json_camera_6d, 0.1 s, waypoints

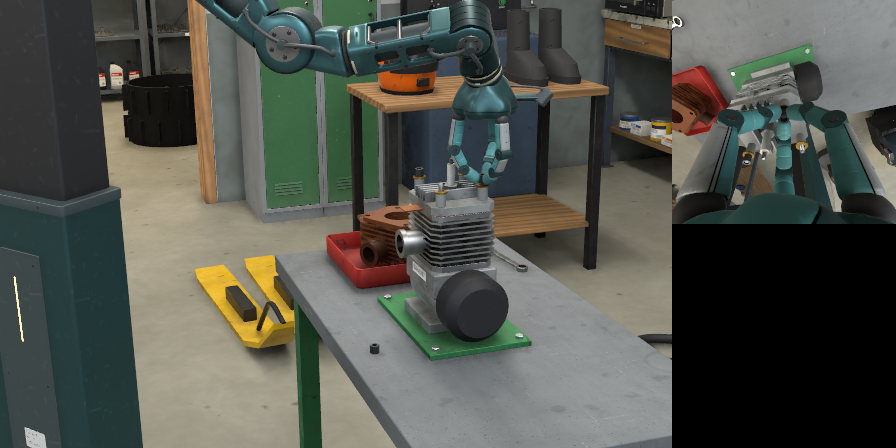R 230 -78 1587, 2 96 30, -49 27 -83, 8, tips 0 -12 151, 10 6 151, -11 7 151. Base. Camera 664, -3 -95 -30
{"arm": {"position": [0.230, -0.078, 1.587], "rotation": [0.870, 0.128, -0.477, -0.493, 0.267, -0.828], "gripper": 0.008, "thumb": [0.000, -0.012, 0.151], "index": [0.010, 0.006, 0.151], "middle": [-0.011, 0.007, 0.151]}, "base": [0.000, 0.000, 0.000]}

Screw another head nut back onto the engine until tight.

{"arm": {"position": [0.230, -0.079, 1.587], "rotation": [0.551, 0.231, -0.802, -0.834, 0.183, -0.520], "gripper": 0.000, "thumb": [0.000, -0.008, 0.148], "index": [0.004, 0.002, 0.147], "middle": [-0.003, 0.002, 0.147]}, "base": [0.000, 0.000, 0.000]}
